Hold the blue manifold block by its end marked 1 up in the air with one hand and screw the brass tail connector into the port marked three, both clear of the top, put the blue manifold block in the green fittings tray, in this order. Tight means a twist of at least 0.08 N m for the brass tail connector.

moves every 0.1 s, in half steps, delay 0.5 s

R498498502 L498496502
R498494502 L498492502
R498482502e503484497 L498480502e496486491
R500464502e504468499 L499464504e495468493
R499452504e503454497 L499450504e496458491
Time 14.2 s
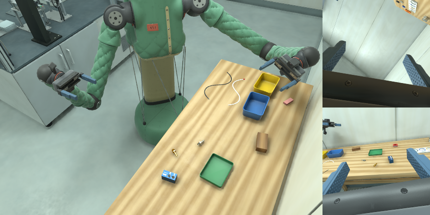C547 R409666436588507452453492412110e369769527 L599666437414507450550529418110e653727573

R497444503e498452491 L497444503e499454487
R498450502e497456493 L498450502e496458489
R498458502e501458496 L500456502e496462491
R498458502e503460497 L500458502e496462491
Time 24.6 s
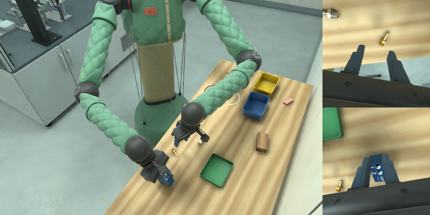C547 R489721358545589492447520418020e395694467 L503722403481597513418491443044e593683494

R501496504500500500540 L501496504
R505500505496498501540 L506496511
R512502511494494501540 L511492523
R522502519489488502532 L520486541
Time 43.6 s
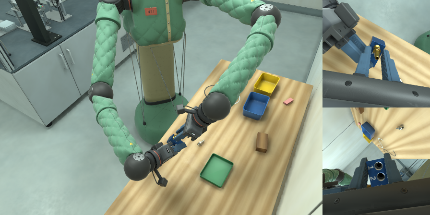C547 R504697381571540559444582511030e412693464 L500684384443582511527505596020e597623487

L503498503517476498500
hold
L501496504
L501496504500502500480
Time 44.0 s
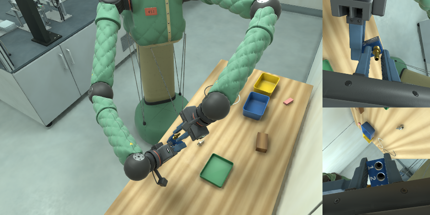C547 R504697381571540559444582511030e412693463 L500683384444582511459460582020e595615487

hold
hold
hold
hold
hold
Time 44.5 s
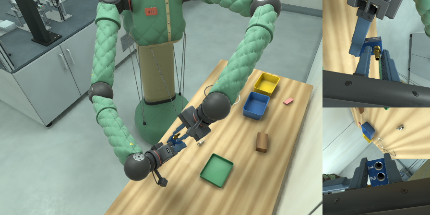C547 R504697381571540559444582511030e413693463 L500684384443582511446453570020e594612487

L502498502494506501500
L502498502472538504500
L502496502451570510500
L502498502442584512500
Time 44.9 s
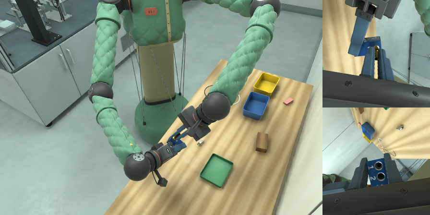C547 R504697381571540559444582512030e413693463 L500684384443582512446453570007e594612487

L502498502438590513500
L502498502438588513500
L502498502438590513500
L502498502438590513500
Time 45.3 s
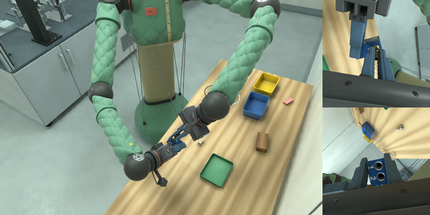C547 R504697381571540559444582512030e413693463 L500683384444582512463463585007e594614487

L502498502438588513500
L502498502440586513500
L502498502440588513500
L500498502438588513500
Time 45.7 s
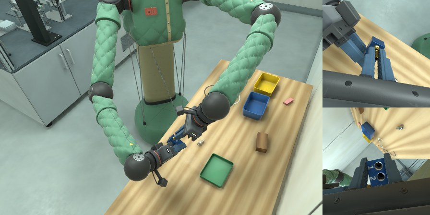C547 R504697381570540559444582511030e413693463 L500684384444582512530507595007e597622487

L500498502438588513500e481536494
L502498502438588513500
L502496502440588513500
L502496502438590513500
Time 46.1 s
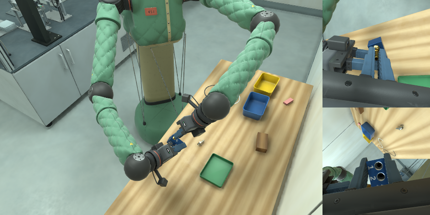C547 R504697381570540559444582512030e413693463 L500684384444582512577547543007e598630486

L500498502440586513500
L500498502438590513500
L500498502437590515500
L500498502437590515500
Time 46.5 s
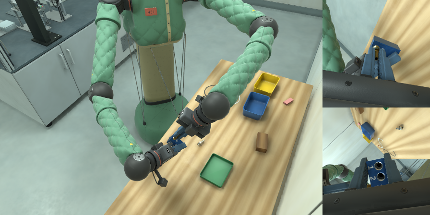C547 R504697381570540559444582511030e413693463 L500684384444582512574556462007e598636487

L502498502438590513500
L502498502438588513500e477522493
L500498502440586513500
L500496502440588513500
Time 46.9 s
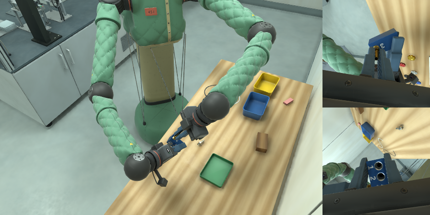C547 R504697381570540559444582512030e413693463 L500684384444582512522528407007e597642487

L500498502438588511500
L502498502438588513500
L502498502440586513500
L502498502446576511500
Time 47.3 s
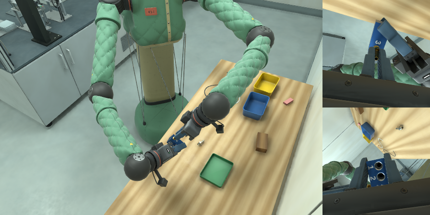C547 R504697381570540558444582512030e413693463 L500684384444582511455481413007e597647487

L502498502457560509500
L500496502476534505500
R501494504
hold
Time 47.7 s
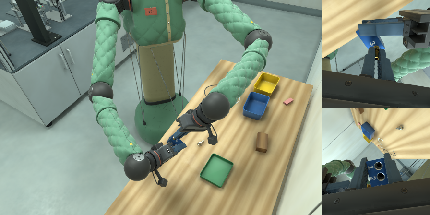C547 R504697381570540559444582511030e413693463 L500684384444582511419447476007e596652487

L502498502
L502498502500500500510
hold
hold
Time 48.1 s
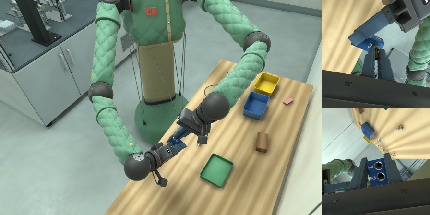C547 R504697381570540559444582512030e413693463 L500684384444582512421443520007e595654487

hold
L501496504504492499500
L501496504526462495500
L502496502547428490500
L502494502560412488500
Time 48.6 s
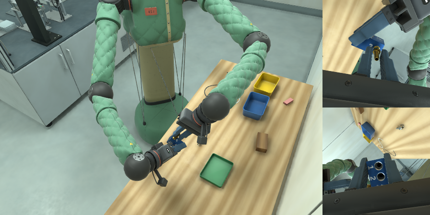C547 R504697381571540559444582511030e412693463 L500684384444582512421443521017e595654487

L502494502562410489500
L503496503562410487500e482486490
L501496504562410487500
L502496502560410488500
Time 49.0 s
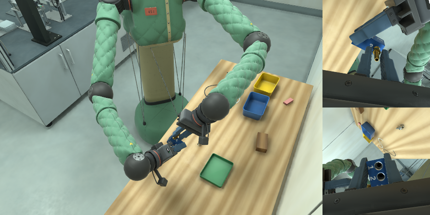C547 R504697381571540559444582511030e412693464 L500684384444582512418443506017e595654487

L502496502560412488500
L501496504562412487500e480480489
L499496504560412488500
L502494502560408487500
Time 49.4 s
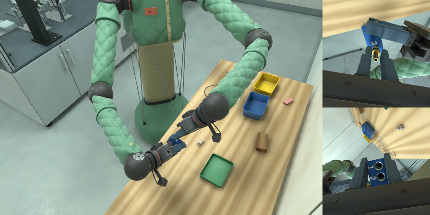C547 R504697381571540559444582511030e412693464 L500684384444582512436466431017e596650487

L503498503560412487500
L502496502562410489500
L502496502562410489500
L501496504560412487500
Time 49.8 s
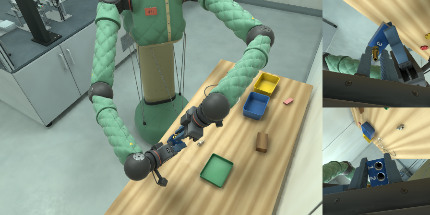C547 R504697381571540559444582511030e412693464 L500684384444582512495511401017e597645486

L502496502560410487500
L502496502560412488500e479480491
L501496504562410489500
L502494502560412487500
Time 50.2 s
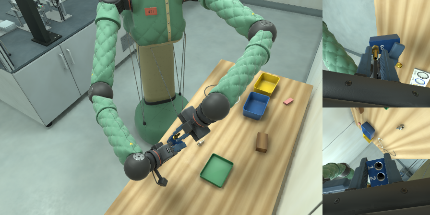C547 R504697381571540559444582511030e412693464 L500684384444582511553546429017e598640487

L503498503560412487500
L502496502562410487500
L501496504562412489500
L501494504560412488500
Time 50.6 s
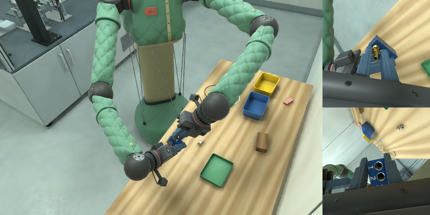C547 R504697381571540559444582511030e412693464 L500684384444582511582555514017e598634487

L502496502560410487500
L502496502562412487500
L502496502562412489500e466478488
L502496502552424489500
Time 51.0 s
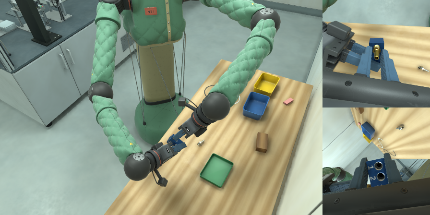C547 R504697381571540559444582511030e412693464 L500684384444582511552524582017e597627486

L501496504541440491500
L501496504524466495500
hold
L503496503500498500500
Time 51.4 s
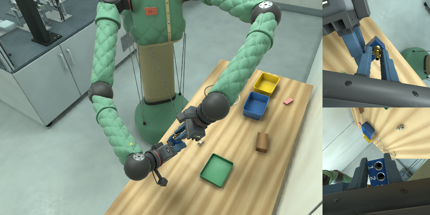C547 R504697381571540559444582511030e412693464 L500684384444582512487478597017e596620486

L502498502500500500483
hold
hold
hold
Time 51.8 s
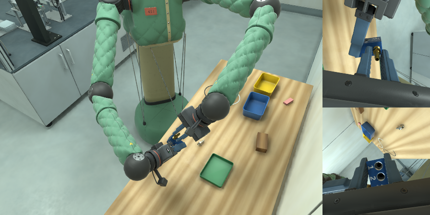C547 R504697381571540559444582511030e412693464 L500684384444582512447453570017e594613487

L503496503494506501500
L503498503472538506500
L502498502451572510500
L502498502440586512500
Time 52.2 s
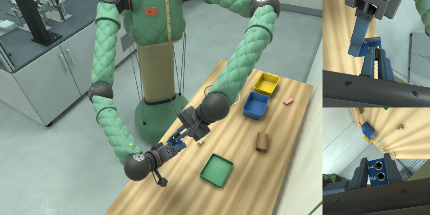C547 R504697381571540559444582512030e413693464 L500684384444582512446453570007e594613486

L503498503438588513500
L503498503437590515500
L502498502440588513500
L502498502438588513500
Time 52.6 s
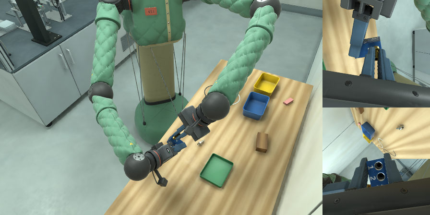C547 R504697381571540559444582512030e413693463 L499684384444582512456459580007e595615487

L502498502438588513500
L502498502438588513500
L502498500438588513500
L502498500438588513500
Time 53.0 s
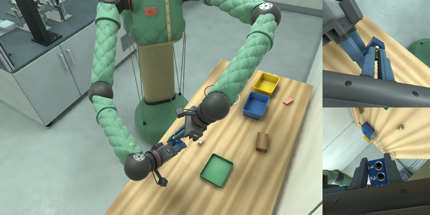C547 R505697381570540559444582511030e413693463 L500684384444582512513495599007e597623486

L502498500438588513500
L502498502438590513500e475538491
L502498502438586513500
L500498502435588515500
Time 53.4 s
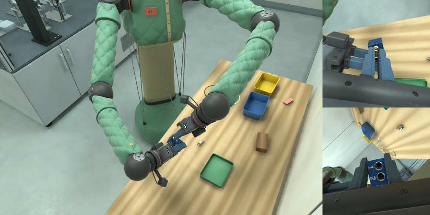C547 R504697381570540559444582512030e413693463 L500684384444582512574543552007e598631486

L502498502438590513500
L502498500440588512500
L500498500438588513500
L500498502438588513500
